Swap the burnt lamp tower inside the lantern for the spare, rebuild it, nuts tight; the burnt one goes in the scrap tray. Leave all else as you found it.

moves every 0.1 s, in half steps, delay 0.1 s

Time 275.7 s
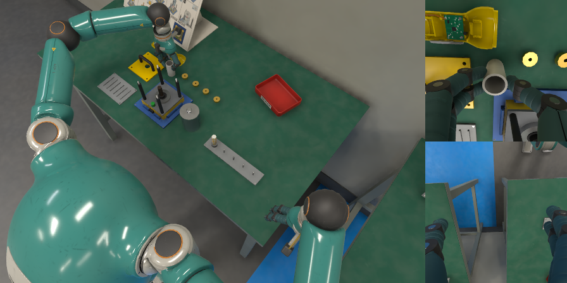C563 R546689283500600500424500565126t500425646i512574647m488574647e525659217 L453727450499600501574502432022t500520645i512480647m488481647e382667427

hold
hold
L500500500500498500500t500492497i500507498m500506498
Lt500498500i500502500m500501500
L500498500t500501500i500499500m500499500
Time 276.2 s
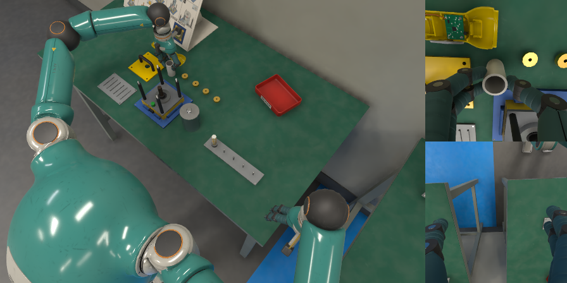C563 R546689283500600500424500565126t500425646i512574647m488574647e525659217 L453727450499600501574502433024t500521646i512480647m488481647e382667427

Lt500502500i500498500m500498500
L500492500t500503500i500496500m500496500
L500484500t500504500i500496500m500496500
L500470500
L500456498m500497500
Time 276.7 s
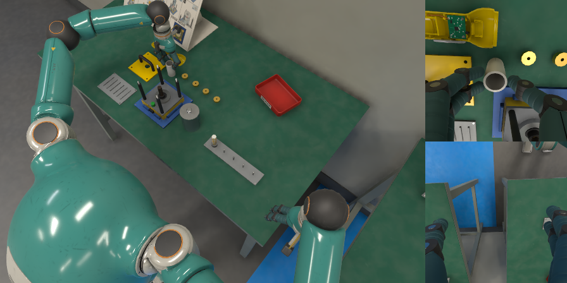C563 R546689283500600500424500565126t500425646i512574647m488574647e525659217 L453723450499600501574502433032t500525646i512475647m488476647e382666427

L499434494
L498418484
L495416463500502500500
L491426440
L488446417e479470489
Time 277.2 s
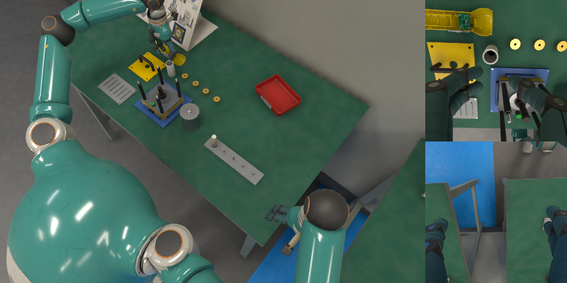C563 R546689283500600500424500565126t500425646i512574647m488574647e525659217 L451701440499600502574502432034t500526646i512475647m488475647e380658425

L486466403e477476491
L484484401e477484493
L487500407e487488494
L491522426
L493542450
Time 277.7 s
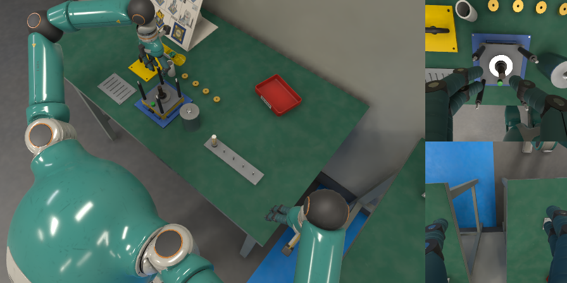C563 R546690283500600500424500565126t500425646i512574647m488574647e525659217 L448700418499600502574502432034t500526646i512475647m488474647e375654423

L496548473
L499542492
L500524498
L500508500
hold
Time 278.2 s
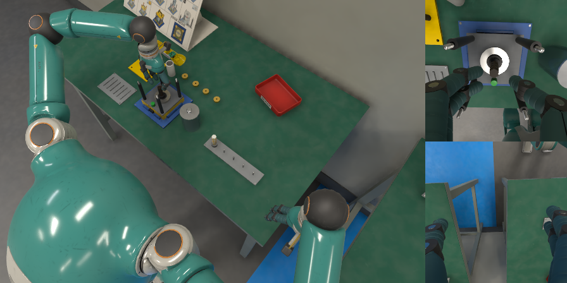C563 R546689283500600500424500565126t500425646i512574647m488574647e525659217 L448709414499600501574501432034t500526646i512475647m488474647e374657424

hold
L500516500t500495500i500506500m500505500
L500532500t500494500m500506500
L500538500i500506500m500506500
L500534500t500494500i500506500m500506500
L500520500t500494500i500506500m500506500
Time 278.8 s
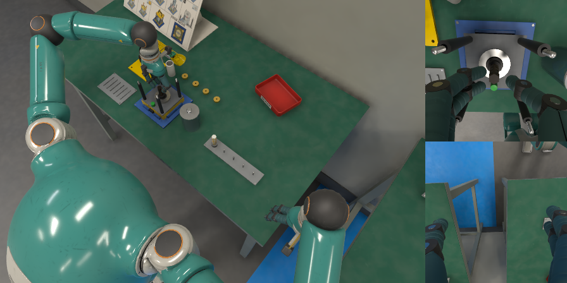C563 R546689283500600500424500565126t500425646i512574647m488574647e525659217 L448715414499600501574501432023t500521646i512480647m488480647e374660425

Lt500494500i500506500m500506500
L500500500t500494499i500507499m500507499
Lt500494499i500507499m500507499
Lt500495500i500506500m500506500
Lt500498500i500505500m500505500
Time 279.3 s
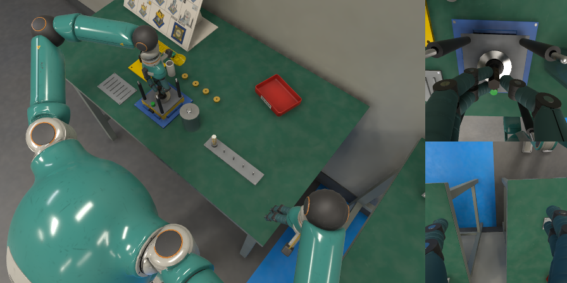C563 R546689283500600500424500565126t500425646i512574647m488574647e525659217 L448717414499600501574501432006t500512645i512489647m488489647e374660425

Lt500501500i500500499m500506500
Lt500498499i500502499m500502499
Lt500491497i500506498m500505498
Lt500486494i500510497m500508496
Li500509497
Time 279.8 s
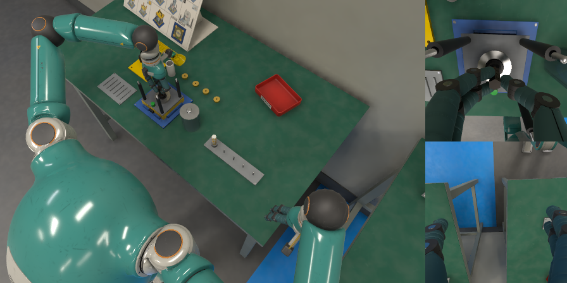C563 R546689283500600500424500565126t500425646i512574647m488574647e525659217 L448717414499600501574501432003t500511646i512491647m488491647e374660425

Lt500489495i500509496m500509496
Li500509496
Lt500489495m500509496
Lt500488495i500510496
L500492500m500510496
L500484500
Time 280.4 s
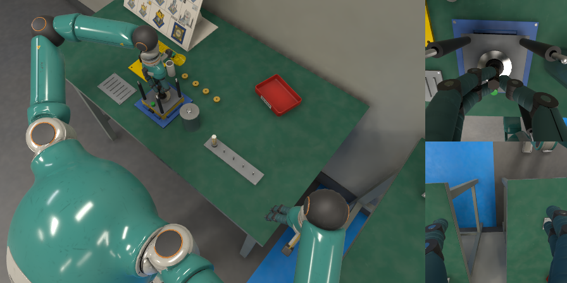C563 R546689283500600500424500565126t500425646i512574647m488574647e525659217 L448716414499600501574501432001t500510645i512492647m488491647e374660425

L500470500
L502454500t500487494m500510495
L504434501i500511495e509472491
L508418499e516468490
L518410501m500510495e530468490
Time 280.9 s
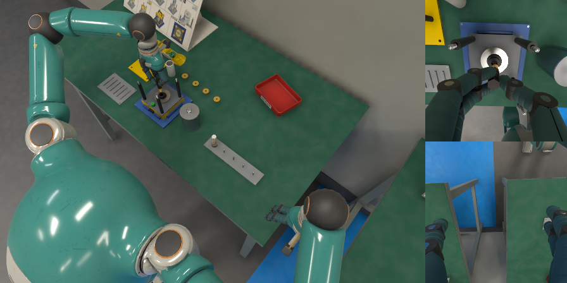C563 R546689283500600500424500565126t500425646i512574647m488574647e525659217 L449701414500600501574501433001t500510645i512492647m488492646e376654423

L532414501t500486493m500511495e544466488
L550428503
L564448503i500512495
L568470502508506489500t500486493
L570488502517514478500
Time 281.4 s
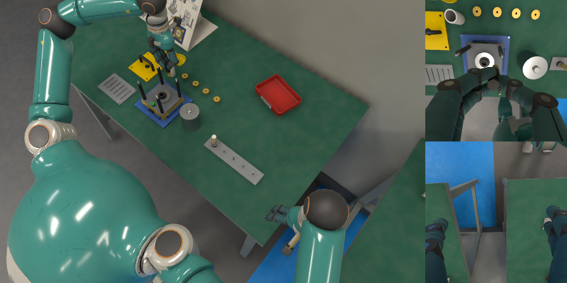C563 R546690283500600500424500565126t500425646i512574647m488574647e525659217 L465684415505600505572500430001t500510645i512492647m488492646e390648420

L579506501520516473500
L590520503518514474500
L600532505516514476500
L602538505515512478500e549512495
L602540505515512480500
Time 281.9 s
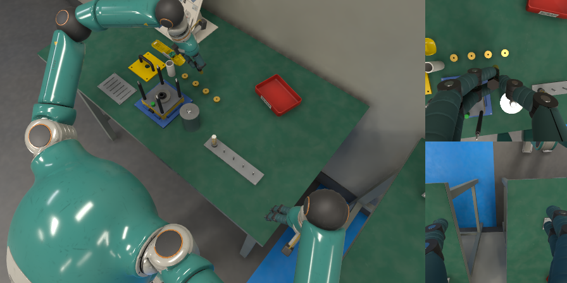C563 R546689283500600500424500565126t500425646i512574647m488574647e525659217 L489690417525595518562498422001t500510645i512492647m488492646e402650420

L600538505513512480500
L600542507513512478500
L602542507513510478500
L602540505515510480500
L602542505515512480500
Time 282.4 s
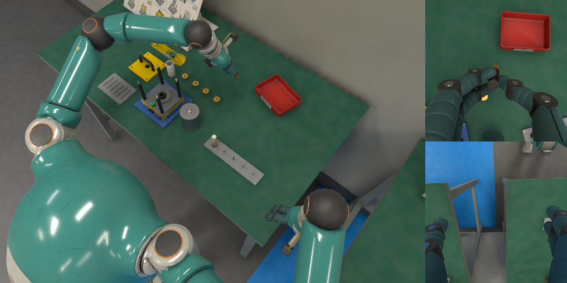C563 R546689283500600500424500565126t500425646i512574647m488574647e525659217 L517700418544586526553498415001t500510645i512492647m488492646e418658417

L602542507513512478500
L602542509513510478500
L598540506513510480500
L594538506513510480500
L574534507513508484500
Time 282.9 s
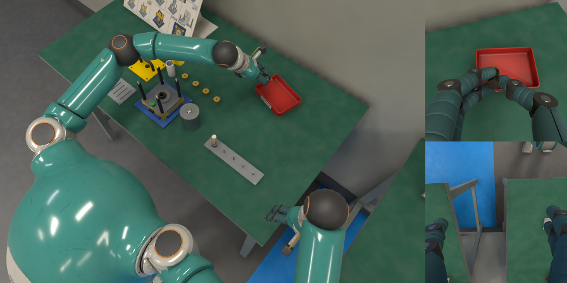C563 R546689283500600500424500565126t500425646i512574647m488574647e525659217 L547712420562572530542501409001t500510645i512492647m488492646e434669410

L552530506510506487500
L530530502505504493500
L514532502
L504520501
hold
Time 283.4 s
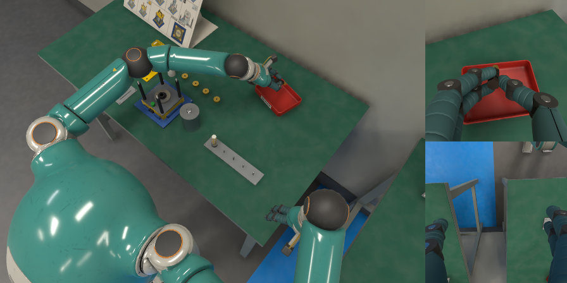C563 R546689283500600500424500565126t500425646i512574647m488574647e525659217 L552718420566569530540503408001t500510645i512492647m488492646e439675407

hold
L500500502
L500502500
L501506494
L502514488
L502528486
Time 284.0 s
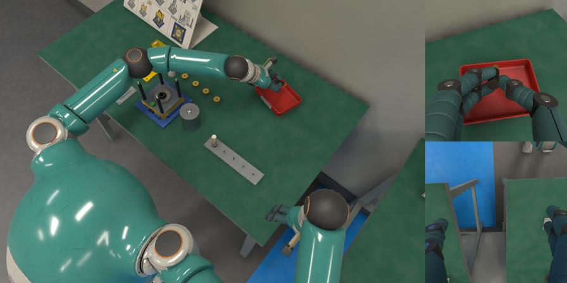C563 R546689283500600500424500565126t500425646i512574647m488574647e525659217 L553720419566569531540502408001t500510645i512492647m488492646e439676407

L502536486
L501534492
L500524498
L500512500
hold
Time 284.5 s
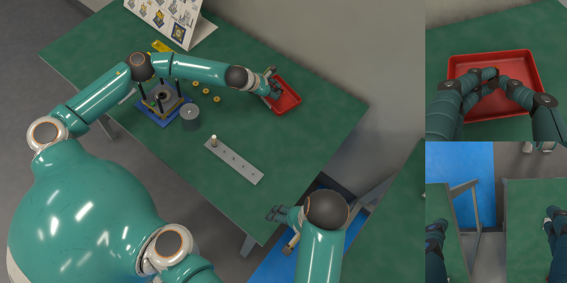C563 R546689283500600500424500565126t500425646i512574647m488574647e525659217 L553727418566569531540503408001t500510645i512492647m488492646e440679407

L500500500
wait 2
L500504500
L500508500
L500510500
L500508500
L500508500
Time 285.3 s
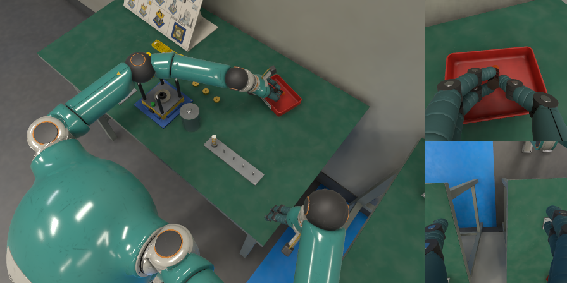C563 R546689283500600500424500565126t500425646i512574647m488574647e525659217 L553729418566569530540502408001t500510645i512492647m488492646e440680407

L500508500
L500500500
hold
hold
hold
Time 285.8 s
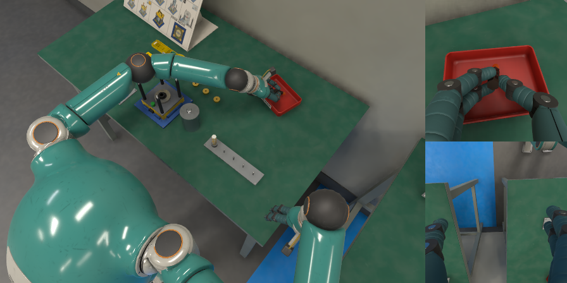C563 R546689283500600500424500565126t500425646i512574647m488574647e525659217 L553729418566568530540502408001t500510645i512492647m488492646e440680407

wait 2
Lt500487494i500511495
Lt500494498i500505498m500505498
Lt500501500i500499500m500499500
Lt500502500i500498500m500498500
Lt500503500i500497500m500497500
Lt500504500i500496500m500496500
